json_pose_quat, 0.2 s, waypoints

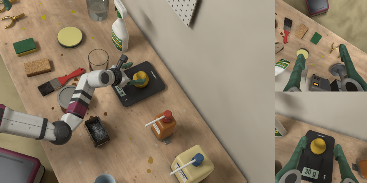R 492 -641 120, 65 -52 -55, -64 -77 -3, 80. L 524 -50 306, 0 0 -100, 0 100 0, 100. Camera -233 -761 1293, 48 7 -87, 26 -96 7
{"right": {"position": [0.492, -0.641, 0.120], "rotation": [0.151, 0.826, -0.307, 0.448], "gripper": 0.080}, "left": {"position": [0.524, -0.050, 0.306], "rotation": [0.002, 0.000, 1.000, -0.001], "gripper": 0.100}}

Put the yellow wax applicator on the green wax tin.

{"right": {"position": [0.497, -0.635, 0.115], "rotation": [0.159, 0.827, -0.286, 0.456]}, "left": {"rotation": [0.001, 0.000, 1.000, 0.000]}}
